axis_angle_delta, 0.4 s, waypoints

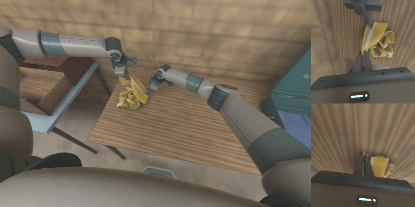R 681 169 24, 7 42 -90, -99 17 0, 6. L 658 291 182, 34 5 -94, -93 -15 -34, 7. Base. Head 10 55. Camera 128 15 707, 56 10 -82, 17 -98 0

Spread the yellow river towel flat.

right position: -0.2 -1.5 3.2; rotation: -0.82 0.26 -0.51 0.9; gripper: 0.7
left position: -0.1 -0.6 2.6; rotation: -0.52 0.14 -0.84 4.3; gripper: 0.6
base: 0.0 0.1 0.0
head: -0.2 0.0
